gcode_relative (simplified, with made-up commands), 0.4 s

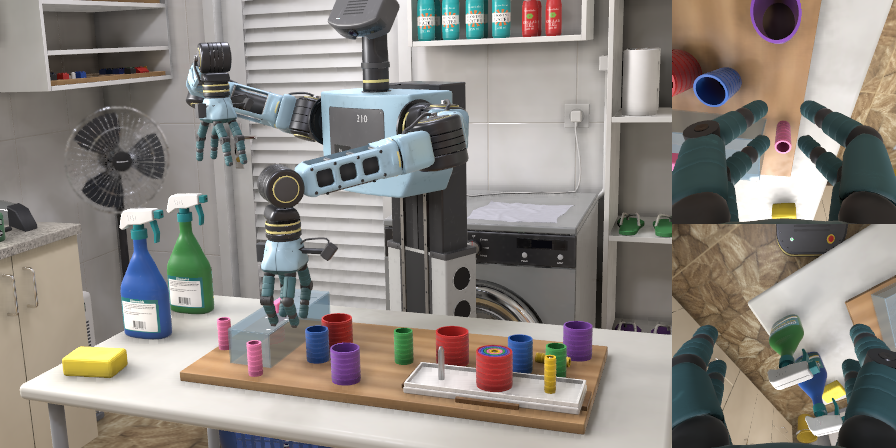R 373 -171 1168, 0 0 -100, 0 100 0, 112, tips 19 -66 131, 19 66 131, -19 66 131, -19 -66 131. L 564 353 963, -1 0 -100, 82 57 -1, 28, tips 19 22 131, 19 -22 132, -19 -21 131, -19 22 131. Base. Camera 1339 1514 1414, -59 -78 -21, -79 61 -4

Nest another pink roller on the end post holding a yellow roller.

T1 G91 G1 X0.1 Y-0.9 Z-0.2
T2 G91 G1 X21.0 Y-33.5 Z-28.1 A0.2 B0.1 C-2.9 S27.6
